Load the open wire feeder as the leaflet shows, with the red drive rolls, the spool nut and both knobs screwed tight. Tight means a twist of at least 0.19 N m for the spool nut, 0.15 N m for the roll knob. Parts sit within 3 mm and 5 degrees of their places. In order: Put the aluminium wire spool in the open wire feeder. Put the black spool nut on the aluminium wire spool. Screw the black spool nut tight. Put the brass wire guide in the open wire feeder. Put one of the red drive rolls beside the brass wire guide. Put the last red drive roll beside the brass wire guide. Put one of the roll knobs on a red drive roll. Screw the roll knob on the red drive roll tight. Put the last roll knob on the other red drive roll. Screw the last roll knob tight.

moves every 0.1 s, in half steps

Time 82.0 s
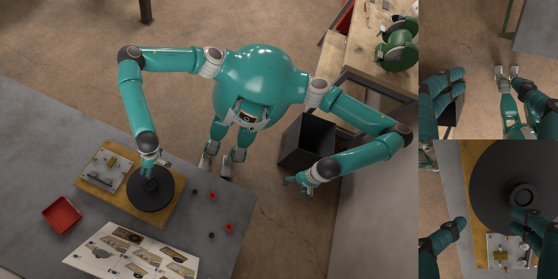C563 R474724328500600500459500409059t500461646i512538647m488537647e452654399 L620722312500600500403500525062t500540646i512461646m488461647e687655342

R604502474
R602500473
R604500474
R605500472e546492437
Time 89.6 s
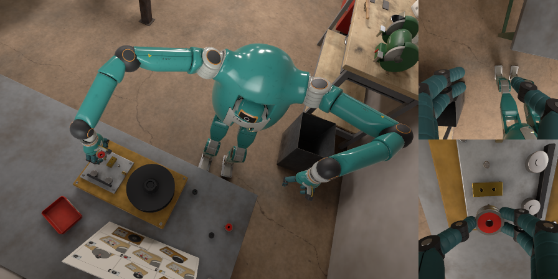C563 R413742346500600500460500409030t500476645i512523646m488524647e446664409 L620722312500600500403500525062t500540646i512461646m488461647e687655342

hold
hold
R502508500
R502518500
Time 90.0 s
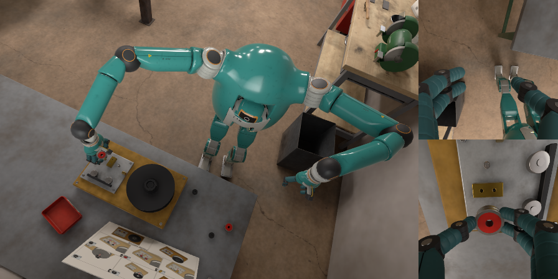C563 R414744346500600500460500409030t500476645i512523646m488524647e446664409 L620722312500600500403500525062t500540646i512461646m488461647e687655342

R502522502
R500520500
R500516500
R500512500
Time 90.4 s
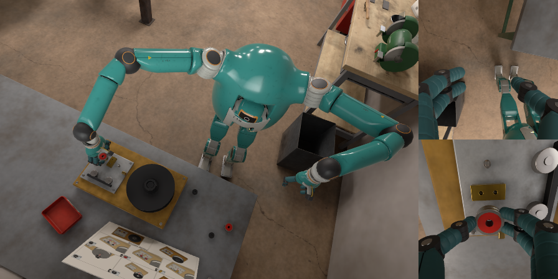C563 R414748346500600500459500409030t500476645i512523646m488524647e446666409 L620722312500600500403500525062t500540646i512461646m488461647e687655342

R500508500
R500506500
R500504500
R500506500
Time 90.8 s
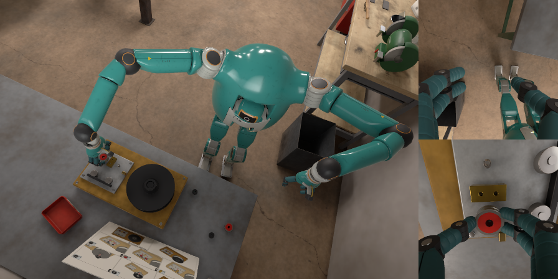C563 R414749346500600500460500409030t500476645i512523646m488524647e446667408 L620722312500600500403500525062t500540646i512461646m488461647e687655342

R500506500
R500504500
hold
hold
R500506500
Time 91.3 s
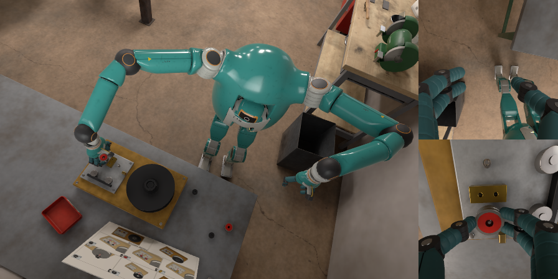C563 R414750346500600500460500409030t500476645i512523646m488524647e446667408 L620722312500600500403500525062t500540646i512461646m488461647e687655342

R500512500
R500512500
R500510500
R500508500
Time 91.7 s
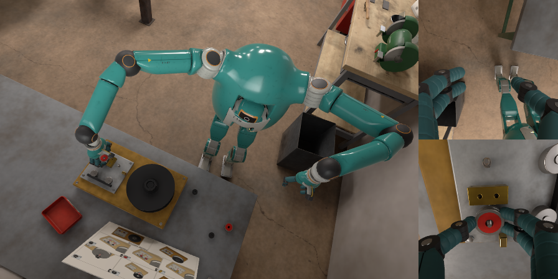C563 R414753346500600500460500409030t500476645i512523646m488524647e446668407 L620722312500600500403500525062t500540646i512461646m488461647e687655342

R500506500
hold
hold
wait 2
Rt500512496i500490497m500490497
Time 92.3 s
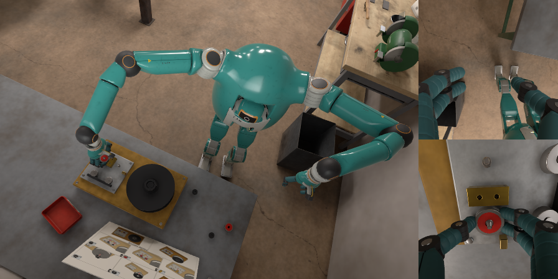C563 R414753346500600500460500409030t500476645i512523646m488524647e446668407 L620722312500600500403500525062t500540646i512461646m488461647e687655342

Rt500499500i500499500m500499500
Rt500499500i500501500m500501500
Rt500498500i500503500m500503500
Rt500497500i500504500m500504500
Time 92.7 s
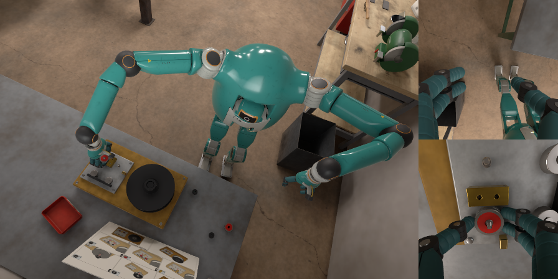C563 R414754346500600500460500409035t500473645i512525647m488526647e446668407 L620722312500600500403500525062t500540646i512461646m488461647e687655342

Rt500492500i500509500m500508500
hold
R500500500
hold
hold
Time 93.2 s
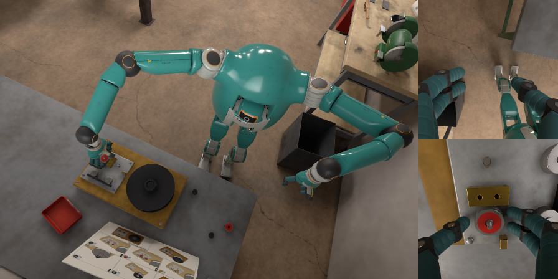C563 R414754346500600500460500409050t500466645i512533647m488533647e446669407 L620722312500600500403500525062t500540646i512461646m488461647e687655342

hold
hold
R500480500t500497500i500502500m500502500
R506460501
R530448501
